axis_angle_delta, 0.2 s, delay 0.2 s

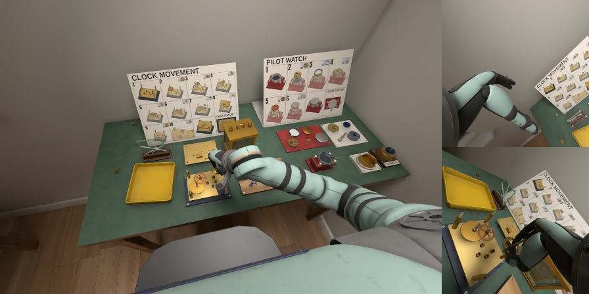R 361 -63 122, 6 3 -100, 91 42 7, 1, tips 14 28 90, 16 45 92, 6 38 53. L 536 194 565, 0 0 -100, -100 0 0, 81, tips 13 10 103, 18 -89 104, 3 -90 105. Base. Head -12 53. Camera 75 -15 652, 57 -12 -81, -21 -98 0

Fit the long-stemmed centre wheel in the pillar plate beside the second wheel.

right position: -0.4 3.6 -1.7; rotation: 0.93 0.12 0.35 0.2; gripper: 0.0; thumb: 0.1 0.5 -0.1; index: 0.1 -0.5 -0.3; middle: 0.0 -0.1 0.1
left position: 0.0 0.0 0.0
base: 0.0 0.0 0.0
